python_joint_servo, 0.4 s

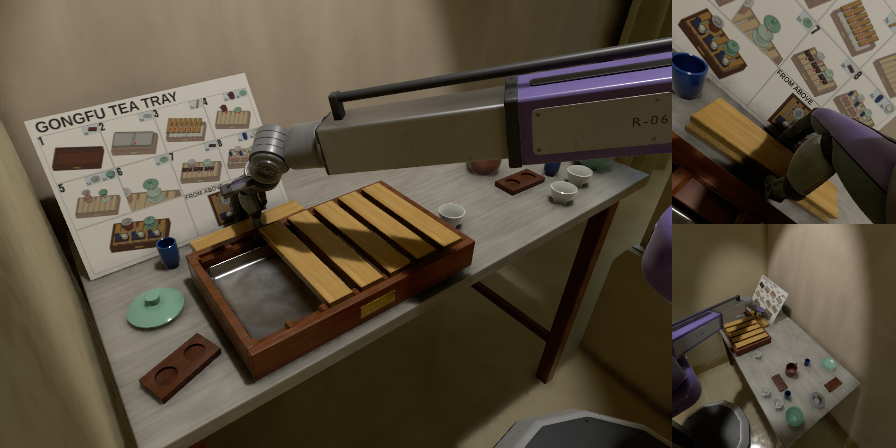R joints -31 77 241 -28 -48 49, 765 368 33, 0 0 -100, 100 -8 0, 47, tips 15 13 122, 24 76 123, 6 75 123, -8 32 78, -18 32 70. Torso joints 683. Base. Camera 55 735 575, 62 -53 -58, -66 -75 -3
arm.servo_j([-0.539, 1.335, 0.241, -0.484, -0.841, 0.852])
arm.gripper.move(0.047)
arm.move_thumb(0.015, 0.013, 0.122)
arm.move_index(0.024, 0.076, 0.123)
arm.move_middle(0.006, 0.075, 0.123)
arm.move_ring(-0.008, 0.032, 0.078)
arm.move_little(-0.018, 0.032, 0.070)
torso.move(0.683)
base.move(0.000, 0.000, 0.000)

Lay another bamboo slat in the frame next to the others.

arm.gripper.move(0.040)
arm.move_thumb(0.015, 0.012, 0.122)
arm.move_index(0.024, 0.072, 0.123)
arm.move_middle(0.006, 0.070, 0.123)
arm.move_ring(-0.009, 0.031, 0.078)
arm.move_little(-0.018, 0.032, 0.071)
